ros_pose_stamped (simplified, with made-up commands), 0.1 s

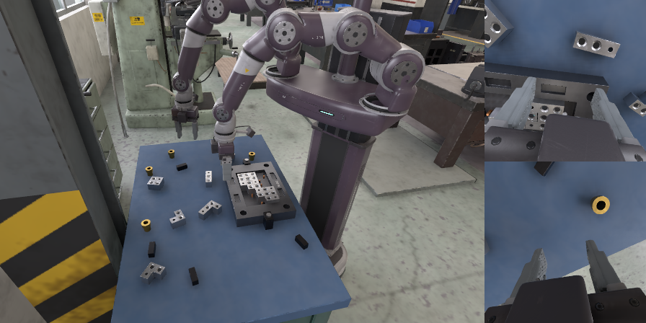R 338 -422 88, 1 0 -100, 64 -77 1, 56. L 365 -148 79, 0 0 -100, -56 -83 0, 78. Base. Camera 849 442 649, -56 -59 -58, -73 68 2
right_pose: {position: {x: 0.3384, y: -0.4218, z: 0.0875}, orientation: {x: 0.940, y: 0.341, z: 0.003, w: 0.002}}
right_gripper: {position: 0.0561}
left_pose: {position: {x: 0.3646, y: -0.1485, z: 0.0785}, orientation: {x: -0.956, y: 0.293, z: 0.000, w: 0.001}}
left_gripper: {position: 0.0781}
base: {forward: 0.0000, left: 0.0000, turn_left: 0.000}

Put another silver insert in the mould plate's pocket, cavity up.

right_pose: {position: {x: 0.3388, y: -0.4222, z: 0.0871}, orientation: {x: 0.940, y: 0.341, z: 0.003, w: 0.001}}
left_pose: {position: {x: 0.3919, y: -0.1991, z: 0.0623}, orientation: {x: -0.948, y: 0.318, z: 0.000, w: -0.003}}
